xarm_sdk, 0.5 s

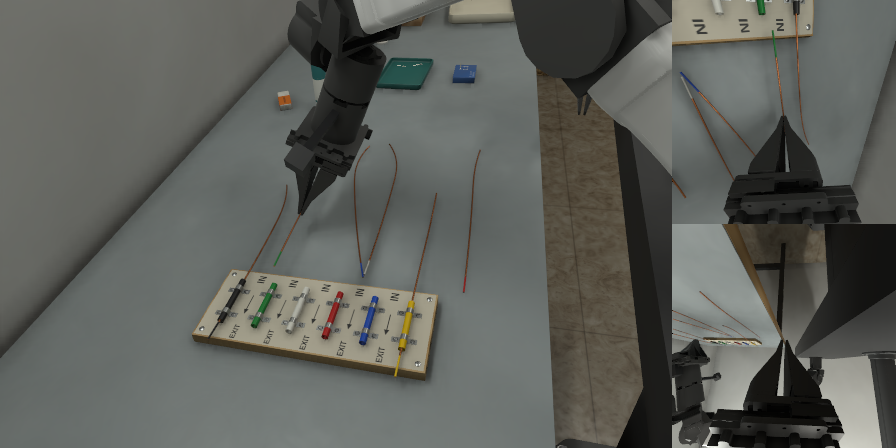R 224 -185 880, 4 74 -67, -100 8 3, 4. L 537 57 841, 39 4 -92, 92 6 39, 1. Camera 290 520 1214, 32 -72 -61, -94 -33 -10
right.set_servo_cartesian([223.5, -184.5, 880.2, 177.4, 48.2, -96.7])
right.set_gripper_position(40)
left.set_servo_cartesian([536.9, 57.0, 840.7, 157.0, -0.9, 94.4])
left.set_gripper_position(10)

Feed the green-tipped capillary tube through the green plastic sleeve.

right.set_servo_cartesian([223.4, -184.3, 880.3, 177.4, 48.2, -96.5])
left.set_servo_cartesian([536.1, 61.5, 837.7, 157.8, -1.0, 94.7])
left.set_gripper_position(0)
